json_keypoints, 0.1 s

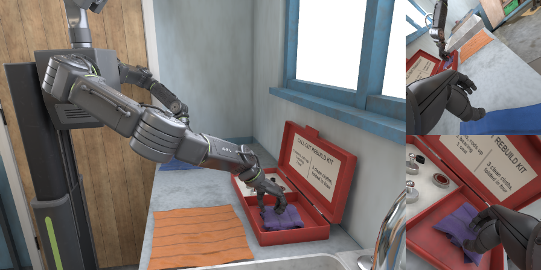R 601 -215 49, 0 0 -100, 100 0 0, 26, tips 13 20 104, 18 59 105, 3 58 105, -11 59 102, -23 61 92. L 355 230 102, 0 0 -100, -26 97 0, 40, tips 12 -13 104, 18 -65 105, 3 -65 105, -11 -66 102, -23 -68 92. Base. Camera 348 -926 514, 8 96 -28, 99 -9 -5
{"right": {"points": [601.1, -215.1, 169.1, 578.0, -215.4, 49.1, 624.1, -215.3, 49.1], "thumb": [12.9, 19.9, 104.3], "index": [17.6, 58.6, 105.5], "middle": [2.6, 58.5, 105.1], "ring": [-10.7, 59.0, 102.1], "little": [-22.7, 60.9, 92.2]}, "left": {"points": [355.4, 229.6, 221.6, 347.4, 258.4, 101.6, 363.0, 200.8, 101.6], "thumb": [12.5, -13.1, 104.3], "index": [18.2, -65.2, 105.0], "middle": [3.5, -65.4, 105.1], "ring": [-10.7, -65.7, 102.0], "little": [-23.3, -67.8, 92.0]}, "base": [0.0, 0.0, 0.000]}

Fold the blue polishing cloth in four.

{"right": {"points": [600.1, -216.1, 193.4, 576.9, -216.5, 73.4, 623.0, -216.4, 73.4], "thumb": [13.0, 20.0, 104.3], "index": [17.9, 58.8, 105.6], "middle": [3.7, 58.5, 105.1], "ring": [-10.7, 59.2, 102.1], "little": [-22.7, 61.1, 92.2]}, "left": {"points": [355.2, 229.7, 221.6, 347.2, 258.6, 101.6, 362.9, 200.8, 101.6], "thumb": [12.6, -13.4, 104.3], "index": [18.1, -65.3, 104.9], "middle": [3.5, -65.5, 105.0], "ring": [-10.7, -65.6, 102.0], "little": [-23.3, -68.0, 92.0]}, "base": [0.0, -0.1, 0.000]}
